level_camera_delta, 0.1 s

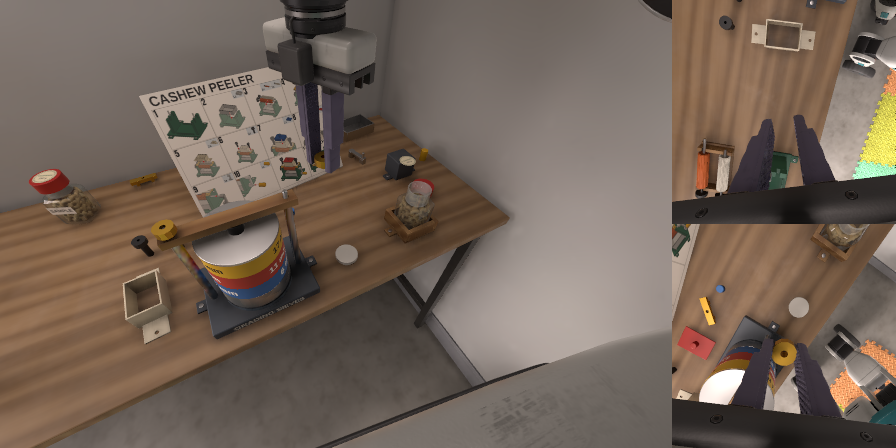R -20 241 346, 1 100 0, 77 -1 -64, 26. L -469 204 154, 0 100 0, 72 0 -70, 25. Base. Head -17 49. Camera 507, 0 75 66, 100 0 0

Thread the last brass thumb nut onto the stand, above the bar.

R459487483500486501474 L500500500500500500500 B500500500
